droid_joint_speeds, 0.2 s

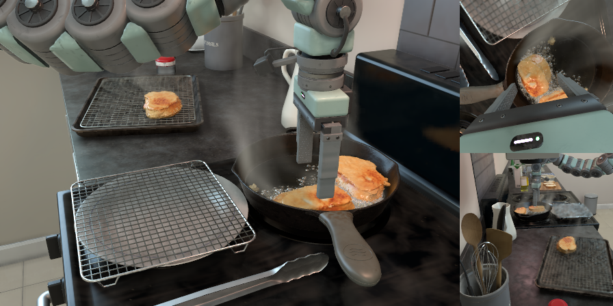R joints -44 13 30 17 48 -39 10, 668 121 92, 2 1 -100, -25 97 0, 99. Torso joints 488. Base. Camera 608 -491 431, -11 88 -45, 99 12 -1

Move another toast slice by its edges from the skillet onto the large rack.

[-0.09, 0.02, -0.08, -0.10, -0.26, 0.06, -0.16, 0.07, 0.000, 0.000, 0.000, 0.00]
